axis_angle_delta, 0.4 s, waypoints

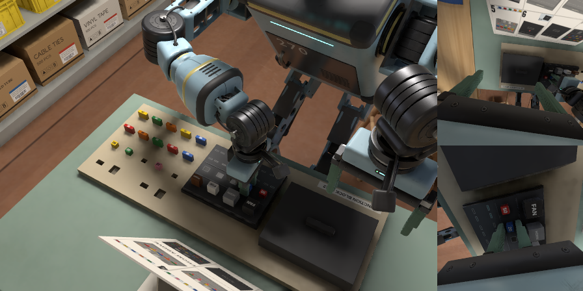R 498 76 49, 0 0 -100, 99 11 0, 24. L 554 332 286, 0 0 -100, 0 -100 0, 110. Camera 941 368 819, -49 -42 -76, -61 79 -3

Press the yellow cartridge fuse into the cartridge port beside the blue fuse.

right position: 0.1 -0.6 2.6; rotation: 0.23 -0.97 0.06 0.5
left position: 0.0 0.0 0.0
